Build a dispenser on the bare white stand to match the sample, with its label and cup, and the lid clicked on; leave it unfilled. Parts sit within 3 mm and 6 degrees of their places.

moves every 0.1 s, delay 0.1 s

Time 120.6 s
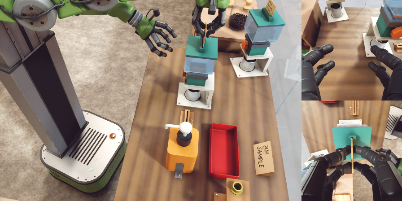C552 R544618412501600503401500517000t519495646i518508647m482508646r482494646e470578404 L520664450578559480477498403070t518543646i518457646m482457647r482543646e406642501

hold
R498500499
hold
R498501499
hold
R497501499
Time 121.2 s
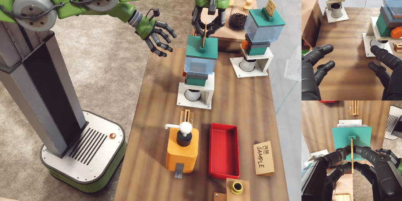C552 R544618412501600503401500517000t519495646i518508647m482508646r482494646e470578403 L520664450578559480477498403070t518543646i518457646m482457647r482543646e406642501

R497501499
R498502499
hold
R498500500
R498500500
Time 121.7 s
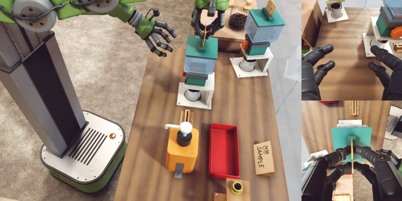C552 R544619412501600504401500517000t519495646i518508647m482508646r482494646e470579403 L520664450578559480477498403070t518543646i518457646m482457647r482543646e406642501

hold
hold
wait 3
R497498499
hold
hold
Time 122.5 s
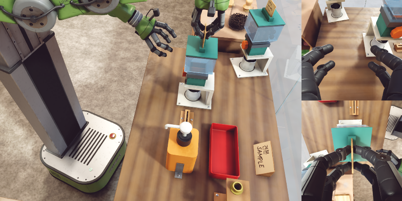C552 R544619412501600503401500517000t519495646i518508647m482508646r482494646e470579404 L520664450578559480477498403070t518543646i518457646m482457647r482543646e406642501

hold
R498502500
R498503500
R498505500
R498506499
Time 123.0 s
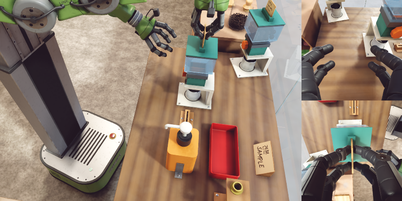C552 R544620412501600504401500517000t519495646i518508647m482508646r482494646e470580404 L520664450578559480477498403070t518543646i518457646m482457647r482543646e406642501

R498506499
R498505499t500510496i500484493m500486494r500513494
R498501499500500500500t500504499i500494498m500495498r500505498
Rt500499500i500501500m500501500r500499500
Ri500501500m500501500r500499500
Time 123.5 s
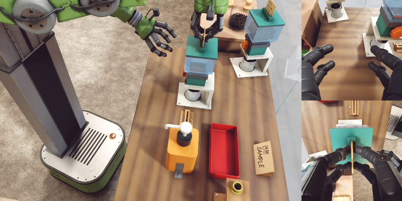C552 R544622412501600504401500517000t519494647i518508647m482508646r482494646e470582404 L520664450578559480477498403070t518543646i518457646m482457647r482543646e406642501

Rt500498500i500502500m500502500r500498500
R499498499t500498500i500502500m500502500r500498500
R498494499t500493500i500505500m500506500r500494500
R497488498t500490499i500508499m500510500r500491500
R497486496t500498499i500501499m500502500r500498500
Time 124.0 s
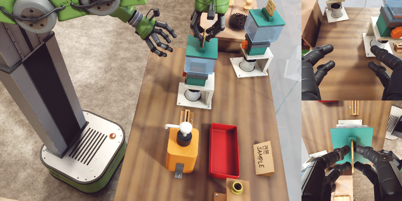C552 R544621412501600504401500517008t519488647i518513647m482513646r482489646e470581403 L520664450578559480477498403070t518543646i518457646m482457647r482543646e406642501

R496485490499500497500t500496500i500504500m500505501r500495501
R495486484499500494500t500492500i500508500m500508500r500491500e489502493
R494490477498500490500t500485500i500514500m500514500r500485500e484513490 Le500499499
R493494473498501488500t500483500i500517500m500518500r500482500
R492497470498501488500t500482500i500519500m500519500r500481500
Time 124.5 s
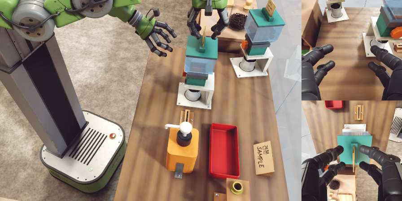C552 R543615405511599501402511517033t519475647i518524646m482525646r482476646e466581401 L520664450578559480477498403070t518543646i518457646m482457647r482543646e406642501

R492496469498500488500t500485500i500517500m500516500r500483500
R493496469497500488500i500511500m500509500r500489500
R493497469497501488500
R494497470497501488500
R494498470497501488500
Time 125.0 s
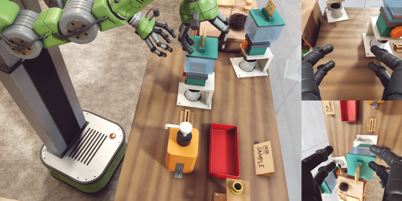C552 R540613389533594496407533517069t519457647i518542647m482542646r482458647e456596394 L520664450578559480477498403070t518543646i518457646m482457647r482543646e406642501

R493497469498500487500
R493497470498500488500
R494498473498501489500
R495498477498501491500
R496499484498500493500
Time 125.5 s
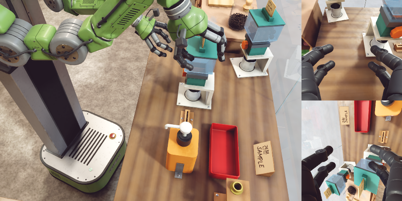C552 R537612374552585491417553516069t519457647i518542647m482542646r482458647e448609388 L520664449578559480477498403070t518543646i518457646m482457647r482543646e406642501

R497499490499500496500
R498499496
hold
hold
hold
hold
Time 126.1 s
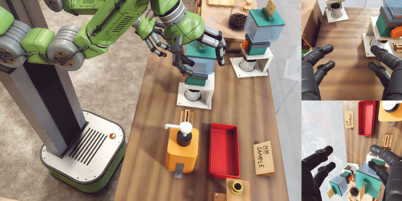C552 R537612370556582490419557515069t519457647i518542647m482542646r482458647e446613386 L520664449578559480477498403070t518543646i518457646m482457647r482543646e406642501

R499500500
hold
hold
R499499501
hold
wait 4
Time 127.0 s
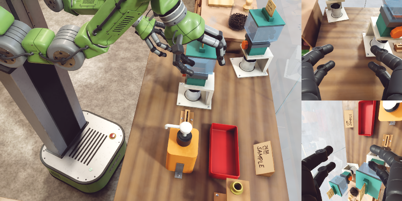C552 R537612371556582490419557515069t519457647i518542647m482542646r482458647e446613386 L520664449578559480477498403070t518543646i518457646m482457647r482543646e406642501

hold
hold
hold
hold
hold
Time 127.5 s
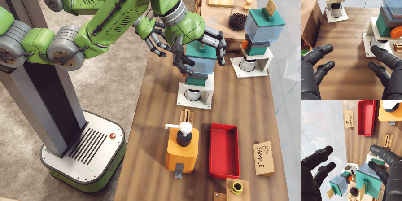C552 R537612371556582490419557515069t519457647i518542647m482542646r482458647e446613386 L520664449578559480477498403070t518543646i518457646m482457647r482543646e406642501

done
